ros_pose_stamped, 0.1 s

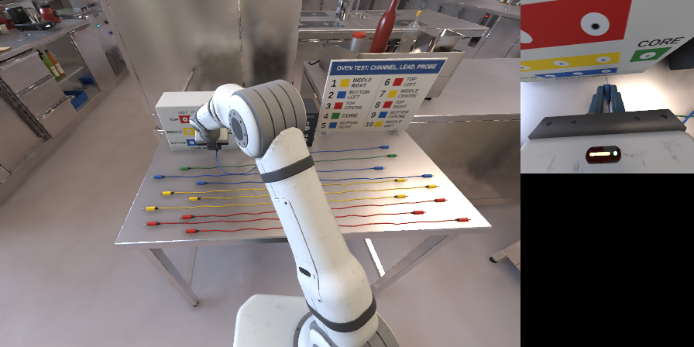R 670 365 53, 51 6 -86, 10 -99 -1, 12. Base. Head 3 46. Camera 4 154 591, 70 4 -72, 5 -100 0
pose: {position: {x: 0.6696, y: 0.3652, z: 0.0535}, orientation: {x: -0.962, y: -0.049, z: -0.267, w: 0.017}}
gripper: {position: 0.0125}
base: {forward: 0.0000, left: 0.0000, turn_left: 0.000}
head: {pan: 0.053, tilt: 0.798}

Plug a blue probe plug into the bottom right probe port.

pose: {position: {x: 0.6719, y: 0.3655, z: 0.0538}, orientation: {x: -0.962, y: -0.050, z: -0.268, w: 0.017}}
gripper: {position: 0.0000}
base: {forward: -0.0002, left: 0.0000, turn_left: 0.000}
